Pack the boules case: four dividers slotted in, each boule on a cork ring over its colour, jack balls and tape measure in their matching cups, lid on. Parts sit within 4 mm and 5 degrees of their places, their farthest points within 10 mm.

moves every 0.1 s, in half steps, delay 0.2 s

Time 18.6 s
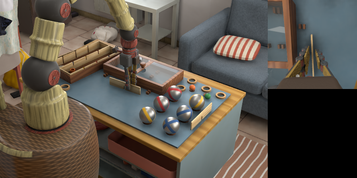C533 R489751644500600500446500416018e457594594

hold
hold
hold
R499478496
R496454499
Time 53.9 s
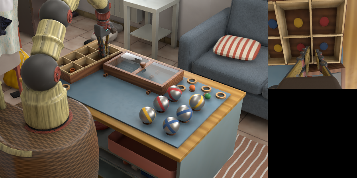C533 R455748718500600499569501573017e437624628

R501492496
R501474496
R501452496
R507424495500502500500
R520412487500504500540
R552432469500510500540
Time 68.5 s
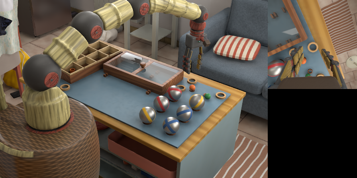C533 R567740666497600499585503552063e495634600

hold
hold
hold
R496498501
R494496501
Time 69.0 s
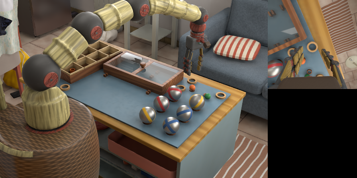C533 R568741666498600499585502552063e496634600

hold
hold
hold
R496514499
R495532497
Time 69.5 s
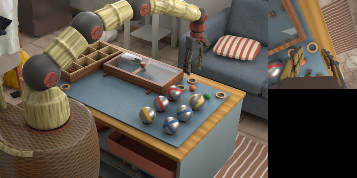C533 R567741667498600499585502552063e495634600

R495546497
R498546498
R498540498
R497528496500500500480
R498512498
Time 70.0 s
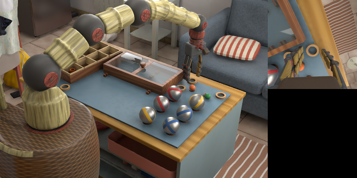C533 R567752667498600499585503552063e496640602

R496504499
hold
hold
hold
hold
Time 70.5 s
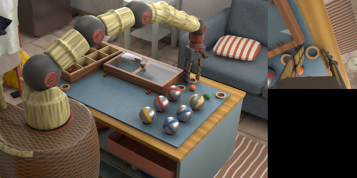C533 R567755667498600499585503552055e497643602

R497496496500500500492
hold
hold
R498496498500500500504
hold
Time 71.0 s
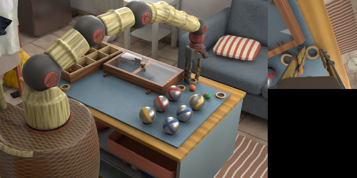C533 R567755667498600499585503552047e497643602

R496494499
R496476499
R496454499
R496422499
R490404500
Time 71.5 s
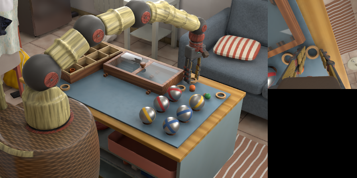C533 R567753667498600499585503552047e497642602

R467406509500506500500
R436426521500510502500
R412452531498510500500
R400472535498510500500
R396486535500510500500
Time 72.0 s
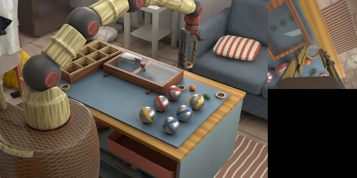C533 R558732670498600500588502548047e491626600

R396492535500512502500
R396494535500512502500
R396496535500510502500
R398494535500510500500
R398496533500512500500
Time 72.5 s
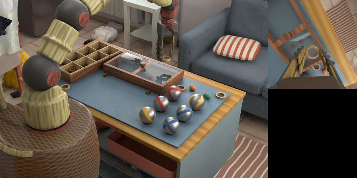C533 R531730680498600499592502539047e476614605

R398494535500510502500
R398496533500510502500
R398496535500510502500
R398496533500512502500
R398494535502512502500
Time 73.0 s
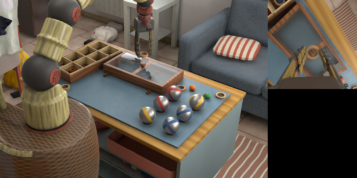C533 R504730690498600499596502529047e462608609

R398496533502510500500
R398496533500510500500
R398496535500510502500
R400498535500510502500
R400502533500510502500
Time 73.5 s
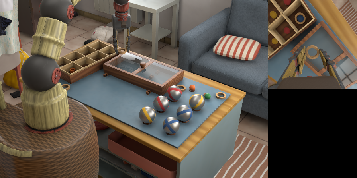C533 R476729700499600499598501519047e448606614

R400508533500512502500
R404518532500512502500
R423532525502510500500
R448540517502506500500
R475534506502504502500
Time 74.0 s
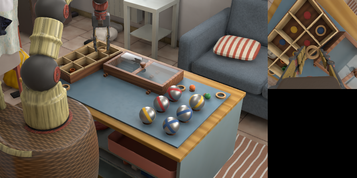C533 R450733710498600499600502509047e435610620

R492520499
R501506496
hold
hold
hold
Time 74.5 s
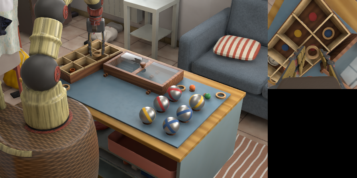C533 R445740712498600500600502506047e432614623

hold
hold
R501496496
R503496495
R503496495
hold
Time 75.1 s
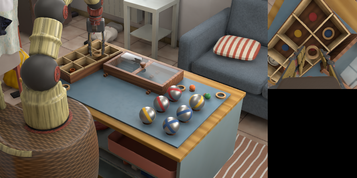C533 R445740712498600500600502506047e432614623

hold
R502508498500496500500
R504520497500492500500
R504534497500492500500
R502540498
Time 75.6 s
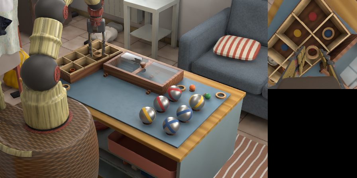C533 R445742712498600499600502509047e432615624

R499536496
R497524496
R497514494
R497510496500500500510
R500502498500500500505
